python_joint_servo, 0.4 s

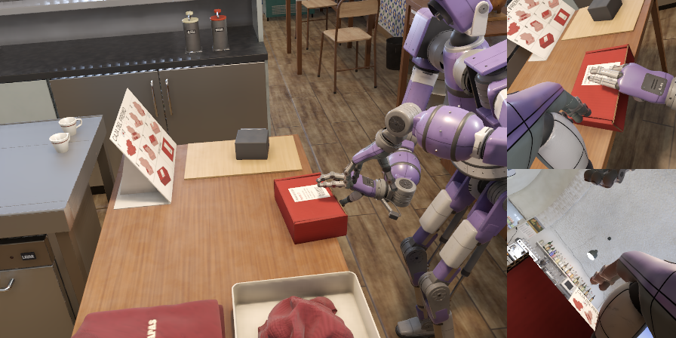R joints 35 -3 -74 77 93 81 -95, 452 93 906, 87 -26 -43, 47 12 87, 96, tips 13 -14 122, 24 106 124, 7 107 126, -10 40 66. L joints 86 82 -69 130 83 -64 6, 373 250 1033, -11 13 -98, -73 66 17, 96, tips 15 12 123, 21 -106 124, 4 -106 125, -13 -107 122. Torso joints 486. Base. Camera 749 1327 1764, -5 -86 -52, -99 9 -6
right.servo_j([0.602, -0.045, -1.289, 1.339, 1.620, 1.410, -1.661])
right.gripper.move(0.096)
right.move_thumb(0.013, -0.014, 0.122)
right.move_index(0.024, 0.106, 0.124)
right.move_middle(0.007, 0.107, 0.126)
right.move_ring(-0.010, 0.040, 0.066)
left.servo_j([1.507, 1.427, -1.203, 2.272, 1.446, -1.124, 0.104])
left.gripper.move(0.096)
left.move_thumb(0.015, 0.012, 0.123)
left.move_index(0.021, -0.106, 0.124)
left.move_middle(0.004, -0.106, 0.125)
left.move_ring(-0.013, -0.107, 0.122)
torso.move(0.486)
base.move(0.000, 0.000, 0.000)

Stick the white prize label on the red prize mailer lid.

right.servo_j([0.681, -0.027, -1.344, 1.335, 1.710, 1.447, -1.655])
right.move_thumb(0.016, -0.011, 0.124)
right.move_index(0.024, 0.105, 0.125)
left.servo_j([1.509, 1.430, -1.202, 2.277, 1.447, -1.124, 0.106])
